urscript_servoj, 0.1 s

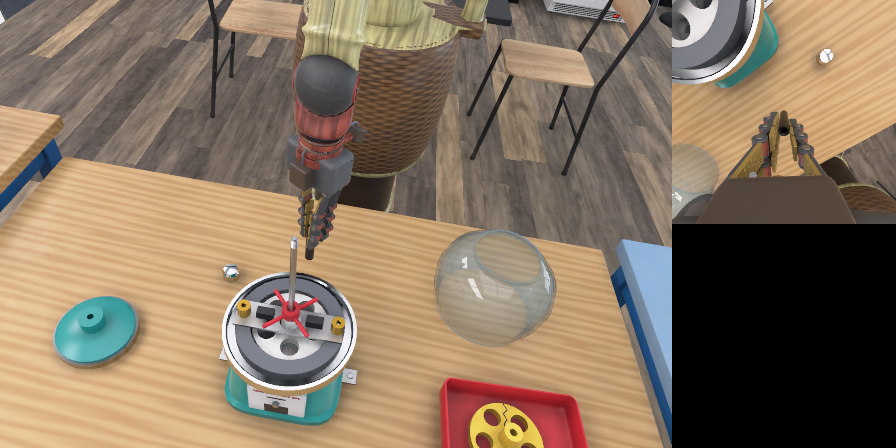R joints -1 19 44 95 -1 21 28, 522 10 825, 1 0 -100, -44 -90 0, 14. Torso joints 262. Base. Camera 1051 134 1422, -68 -11 -73, -26 96 9
servoj([-0.0197, 0.3236, 0.7647, 1.6642, -0.0090, 0.3715, 0.4814])
rq_move(228)
set_torso([0.262])
set_base([0.000, 0.000, 0.0000])

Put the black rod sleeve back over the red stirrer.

servoj([-0.0214, 0.2881, 0.6988, 1.6443, 0.0102, 0.4942, 0.4309])
rq_move(240)
set_base([0.000, 0.000, -0.0002])
